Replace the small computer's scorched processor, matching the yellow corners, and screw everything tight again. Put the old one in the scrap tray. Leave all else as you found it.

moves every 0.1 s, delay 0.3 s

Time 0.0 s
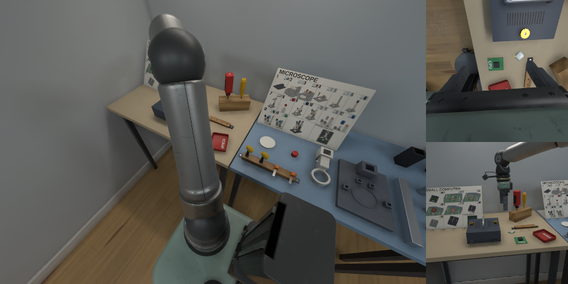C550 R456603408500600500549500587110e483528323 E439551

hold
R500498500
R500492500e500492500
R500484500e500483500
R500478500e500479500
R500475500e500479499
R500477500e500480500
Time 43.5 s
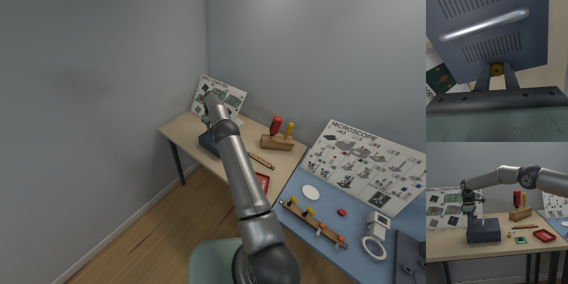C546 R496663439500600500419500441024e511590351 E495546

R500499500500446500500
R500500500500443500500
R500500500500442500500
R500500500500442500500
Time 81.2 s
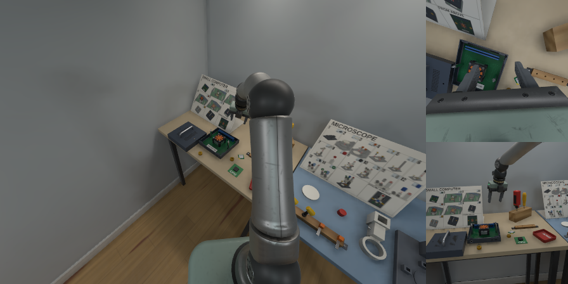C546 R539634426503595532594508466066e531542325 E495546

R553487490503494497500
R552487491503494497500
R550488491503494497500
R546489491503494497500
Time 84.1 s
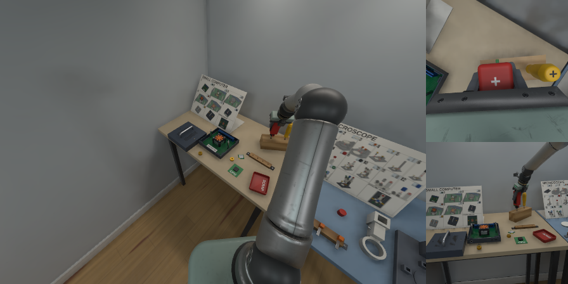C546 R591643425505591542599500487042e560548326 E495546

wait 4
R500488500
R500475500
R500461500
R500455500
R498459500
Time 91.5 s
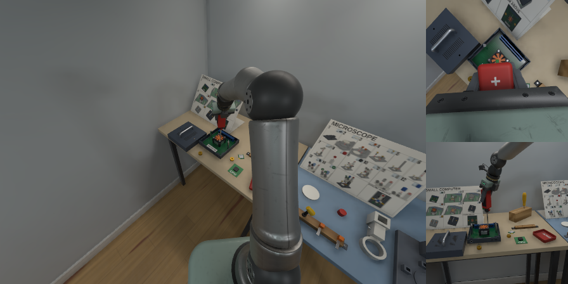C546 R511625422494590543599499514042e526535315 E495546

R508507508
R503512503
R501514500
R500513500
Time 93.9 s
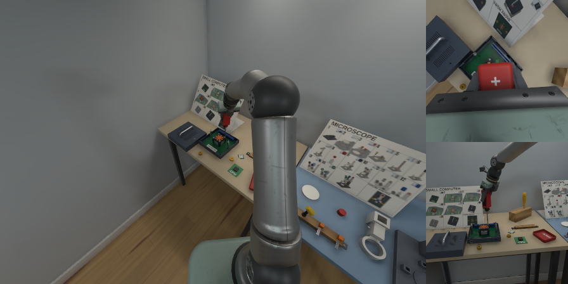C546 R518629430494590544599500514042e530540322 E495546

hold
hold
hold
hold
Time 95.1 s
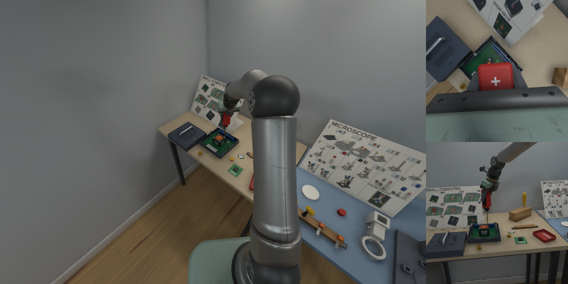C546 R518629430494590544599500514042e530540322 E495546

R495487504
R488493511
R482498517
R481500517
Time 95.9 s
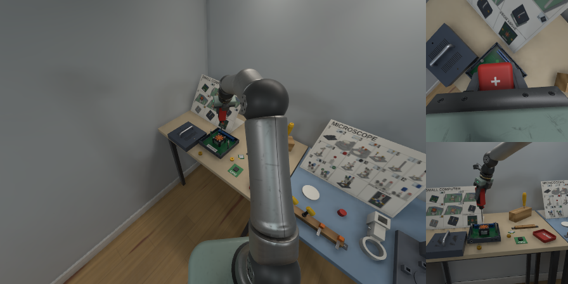C546 R511625436494590543599499514042e526544326 E495546

R500513499
R501509500
hold
hold
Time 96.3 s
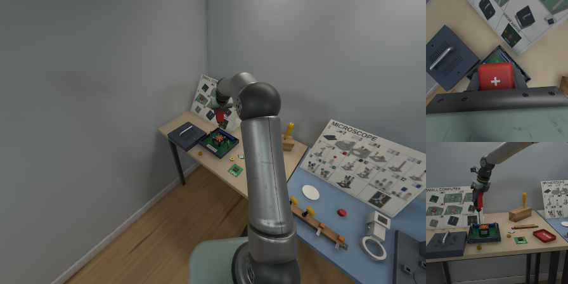C546 R509629439494590543599500514042e525547329 E495546

hold
hold
hold
hold
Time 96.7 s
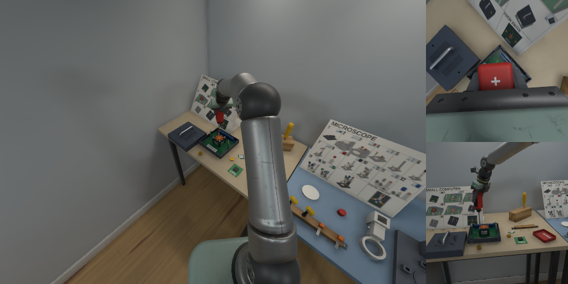C546 R509629439494590544599500514042e525547329 E495546

hold
hold
hold
hold
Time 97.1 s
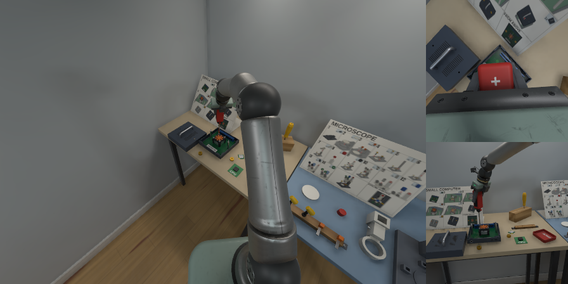C546 R509629439494590544599500514042e525547329 E495546

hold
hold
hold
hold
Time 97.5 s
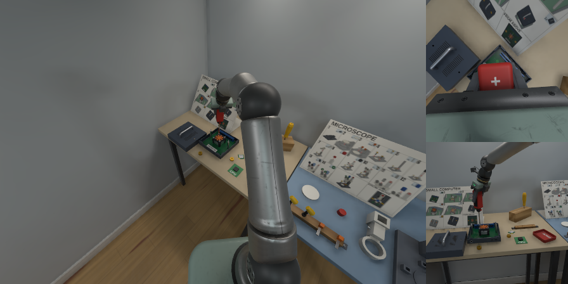C546 R509629439494590544599500514042e525546329 E495546

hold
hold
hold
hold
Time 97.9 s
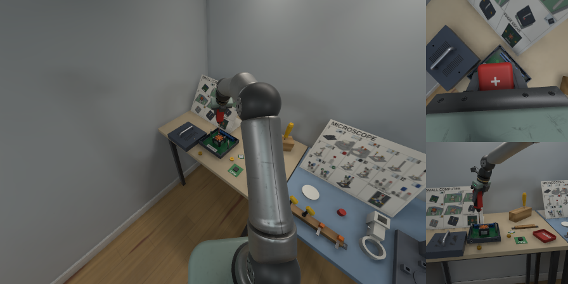C546 R509629439494590544599500514042e525546329 E495546

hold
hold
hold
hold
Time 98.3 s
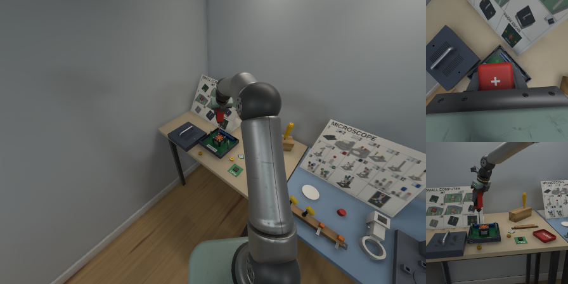C546 R509629439494590544599500514042e525546329 E495546

R500513501
hold
hold
hold
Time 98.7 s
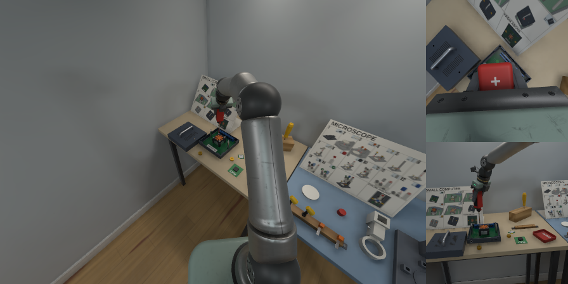C546 R509629439494590544599500514042e525546329 E495546

hold
hold
hold
hold
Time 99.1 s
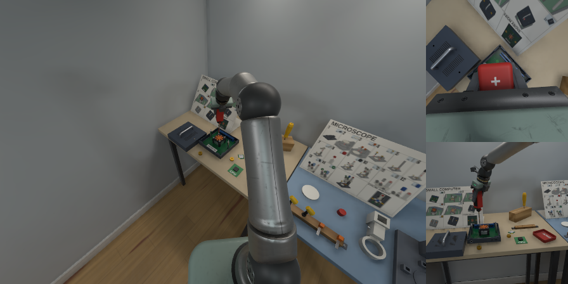C546 R509629439494590544599500514042e525546329 E495546

R501503501
R500495500
R498490498
R495487495
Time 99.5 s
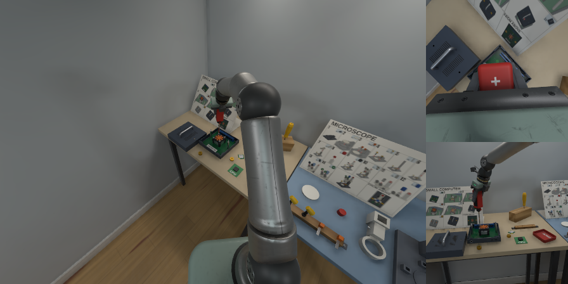C546 R509629439494590544599500514042e525546329 E495546

R489492489
R484498482
R483499481
R486501484
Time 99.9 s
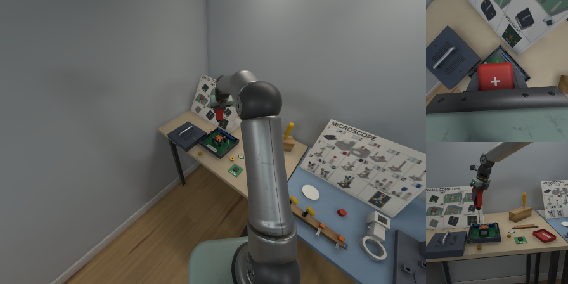C546 R508625438494590543599499514042e524545327 E495546

R492507491
R497513496
R500515500
R501513500
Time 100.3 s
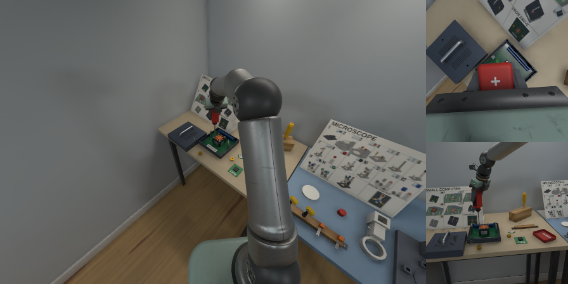C546 R501625430494590544599499514042e521541322 E495546

R500509500
hold
hold
hold
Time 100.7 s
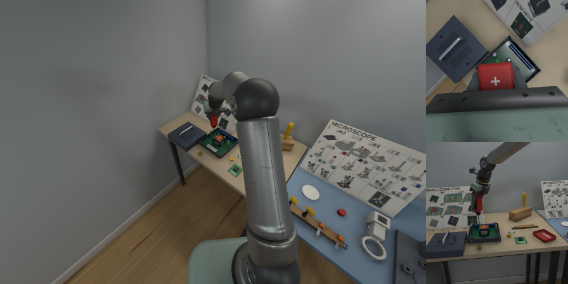C546 R500630430494590544599500514042e521542323 E495546

hold
hold
hold
hold
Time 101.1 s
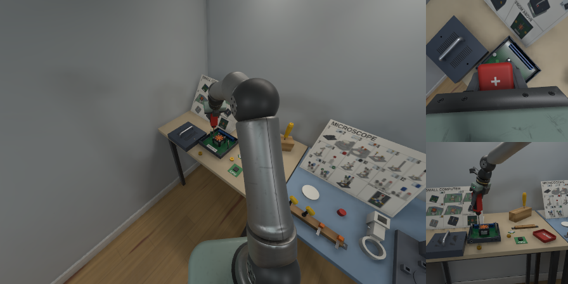C546 R500629430494590544599499514042e520541323 E495546

hold
hold
hold
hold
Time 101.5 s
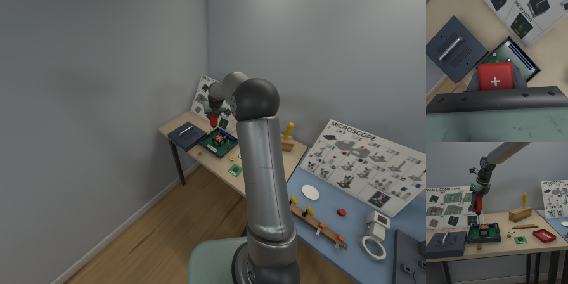C546 R500629430494590544599499514042e520541323 E495546

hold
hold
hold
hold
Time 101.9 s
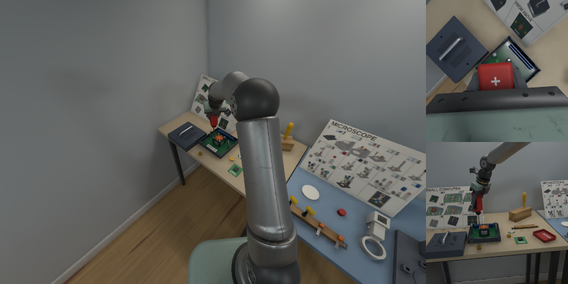C546 R500629430494590544599499514042e520541323 E495546

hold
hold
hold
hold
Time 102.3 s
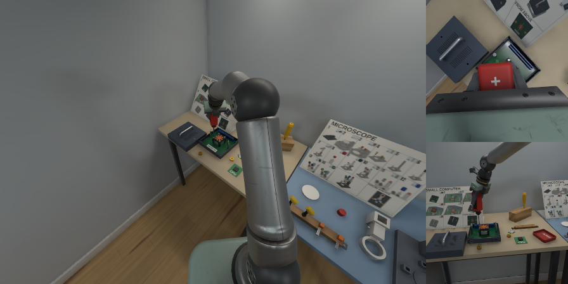C546 R500629430494590544599499514042e520541323 E495546

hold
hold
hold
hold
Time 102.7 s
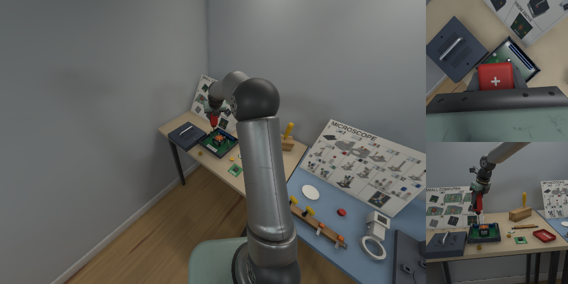C546 R500629430494590544599499514042e520541323 E495546

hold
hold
R501513501
hold
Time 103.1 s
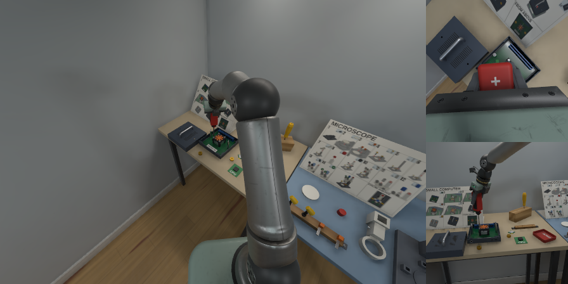C546 R500629430494590544599499514042e520541323 E495546

hold
hold
R501503501
R501494501
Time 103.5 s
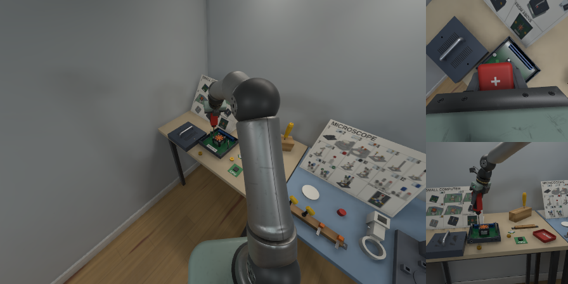C546 R500629430494590544599500514042e521541323 E495546

R503490500
R508488499500501500500
R519493499500502500500
R530496499500503500500
